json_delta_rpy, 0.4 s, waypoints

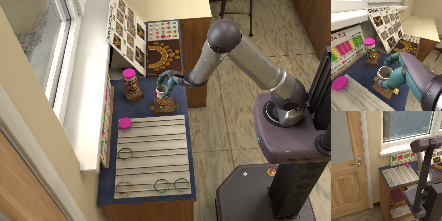R 509 -254 129, 57 7 -82, 21 -98 7, 55, tips 15 10 125, 23 78 125, 7 81 126, -10 41 60, -21 41 55. Base. Camera 451 798 1297, 3 -62 -78, -100 3 -6

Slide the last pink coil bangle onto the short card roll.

{"arm": {"position": {"x": 0.5, "y": 0.5, "z": -26.1}, "rotation": {"roll": -0.1, "pitch": -0.2, "yaw": 0.4}, "thumb": {"thumb_x": -0.1, "thumb_y": -1.0, "thumb_z": 0.1}, "index": {"index_x": 0.0, "index_y": 1.0, "index_z": 0.0}, "middle": {"middle_x": 0.4, "middle_y": 0.7, "middle_z": -0.1}, "ring": {"ring_x": -0.1, "ring_y": 0.1, "ring_z": -0.3}, "little": {"little_x": 0.0, "little_y": -0.3, "little_z": 0.4}}, "base": {"forward": -0.3, "left": -0.3, "turn_left": 0.0}}
